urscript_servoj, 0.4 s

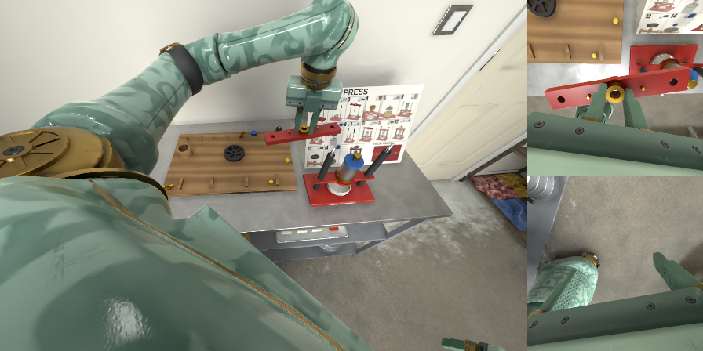R joints 22 66 -49 92 83 -73 42, 351 -449 753, 0 0 -100, 0 -100 0, 110. L joints 87 42 -69 104 138 -135 142, 465 201 1086, -1 0 -100, 51 -86 0, 26. Torso joints 365. Base. Head 40 55. Camera 112 46 1391, 44 37 -82, 64 -77 0
servoj([0.3754, 1.1581, -0.8585, 1.6044, 1.4517, -1.2702, 0.7409]) # right
rq_move(0) # right
servoj([1.5172, 0.7297, -1.2107, 1.8198, 2.4007, -2.3497, 2.4710]) # left
rq_move(196) # left
set_torso([0.365])
set_base([0.000, 0.000, 0.0000])
set_head([0.6952, 0.9540])

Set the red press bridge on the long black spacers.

servoj([0.3744, 1.1586, -0.8581, 1.6040, 1.4524, -1.2683, 0.7389]) # right
servoj([1.6210, 0.4199, -1.2602, 1.4613, 2.3710, -2.3503, 2.4229]) # left
rq_move(222) # left
set_base([0.000, 0.000, -0.0002])
